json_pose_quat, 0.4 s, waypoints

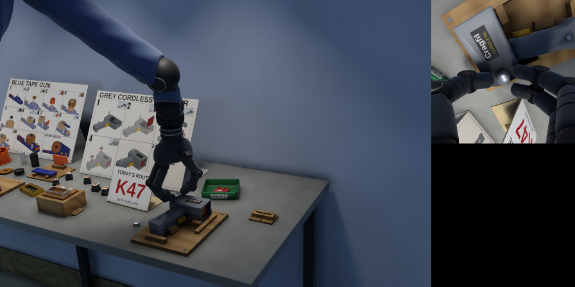R 599 -670 891, 0 0 -100, -39 92 1, 25, tips 0 -24 158, 15 23 161, -15 23 160. Camera -708 -585 1520, 93 -14 -34, -17 -98 -5
{"arm": {"position": [0.599, -0.670, 0.891], "rotation": [0.002, 0.200, -0.980, -0.003], "gripper": 0.025, "thumb": [0.000, -0.024, 0.158], "index": [0.015, 0.023, 0.161], "middle": [-0.015, 0.023, 0.160]}}

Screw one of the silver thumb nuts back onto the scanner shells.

{"arm": {"position": [0.599, -0.669, 0.890], "rotation": [-0.001, 0.577, -0.817, -0.006], "gripper": 0.026, "thumb": [0.000, -0.025, 0.158]}}
